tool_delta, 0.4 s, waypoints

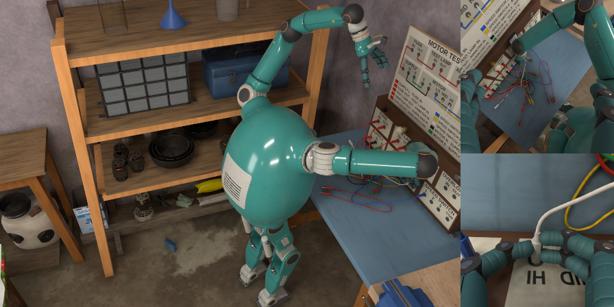R 807 1295 1270, 19 98 7, -38 1 92, 5, tips 0 -12 130, 12 10 130, -12 10 131. L 527 736 1278, 47 85 -24, -60 11 -79, 126, tips 0 75 145, 12 -74 147, -12 -74 147. Base. Camera 1350, 0 66 75, 100 0 0

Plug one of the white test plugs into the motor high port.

R497500499500499500495t500516489i500487493m500485491 L501497503500500500500 B501500500
